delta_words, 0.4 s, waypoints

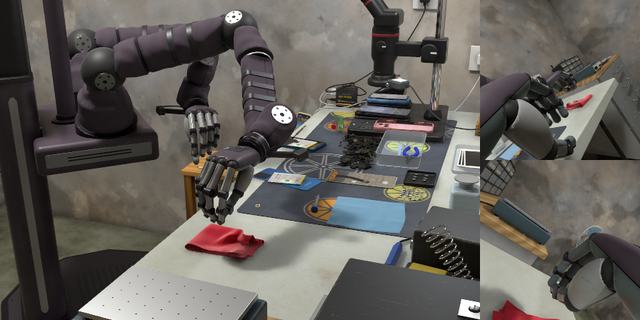R -49 489 1042, -33 81 -48, -46 -59 -67, 0, tips 14 41 138, 21 47 141, 3 45 140, -13 46 136, -28 49 121. L -117 490 1392, 7 74 -67, -18 67 72, 30, tips 15 -20 140, 21 -65 141, 4 -65 141, -13 -65 136, -27 -68 121. Camera 564, -1 34 94, 100 3 0

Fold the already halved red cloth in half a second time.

R right 12 down 5 away 3 tipaway 5 tipright 2t502493500i500504498m500509501r500510501l500509500 L right 0t500499500i500500500m500500500r500500500l500500500
